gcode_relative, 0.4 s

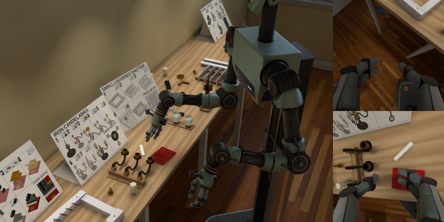R 520 -201 138, 35 0 -94, -65 -72 -25, 42, tips 0 -30 146, 12 29 147, -12 29 147. L 450 330 187, 46 10 -88, 3 -100 -10, 42, tips 0 30 146, 12 -29 147, -12 -29 147. Base. Camera 848 1527 1424, -20 -82 -54, -97 23 0

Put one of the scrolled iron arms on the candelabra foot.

T1 G91 G1 X-0.3 Y0.2 Z0.2 A0.0 B0.0 C0.0 S42.1
T2 G91 G1 X-0.4 Y0.3 Z0.1 A0.0 B0.0 C0.0 S42.0
M100 (base) 18.1 36.9 4.5
